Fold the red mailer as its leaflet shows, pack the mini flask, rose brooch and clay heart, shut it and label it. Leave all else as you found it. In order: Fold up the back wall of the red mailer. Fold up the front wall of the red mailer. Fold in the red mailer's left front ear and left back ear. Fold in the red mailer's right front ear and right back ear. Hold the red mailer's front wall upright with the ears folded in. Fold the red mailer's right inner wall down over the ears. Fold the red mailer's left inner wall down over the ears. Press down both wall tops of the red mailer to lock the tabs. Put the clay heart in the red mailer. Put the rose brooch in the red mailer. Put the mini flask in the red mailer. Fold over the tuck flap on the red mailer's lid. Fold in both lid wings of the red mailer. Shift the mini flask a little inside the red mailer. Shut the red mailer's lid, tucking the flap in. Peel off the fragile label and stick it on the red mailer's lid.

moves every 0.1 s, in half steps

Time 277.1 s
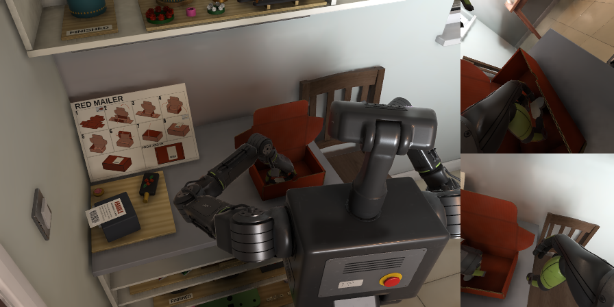C542 R587703502457590504489491599039t515520624i524574625m506574625r490540566l478539560e651715438 L535751489485599506405487470022t516479606i517428608m506455564r490459557l478459552e465706429

L498526499
L499522497e501502498
L499512497
hold
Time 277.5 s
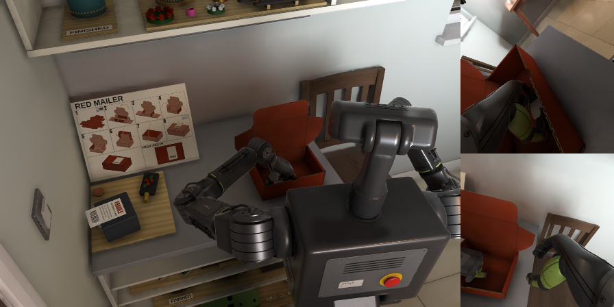C542 R587703502457590504489491599039t515520624i524574625m506574625r490540566l478539560e651715438 L535754489486599507405488470022t516479606i517428607m506455564r490459557l478459552e465707428

hold
Lt500498500r500499500
Lt500499500i500501500
Lt500501500i500499500r500501500
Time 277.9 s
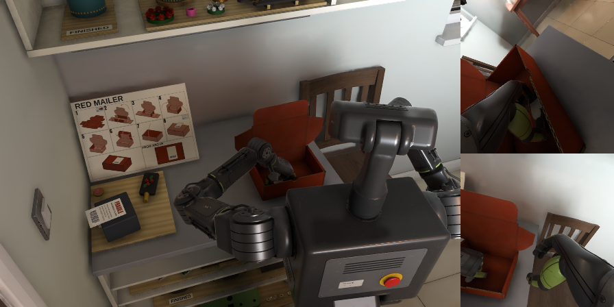C542 R587703502457590504489491599039t515520624i524574625m506574625r490540566l478539560e651715438 L535754489486599507405489470023t516480607i517428606m506455564r490458558l478459552e465707428

Lt498503500i500496500r500501500
Lt499503500
hold
Li499497502
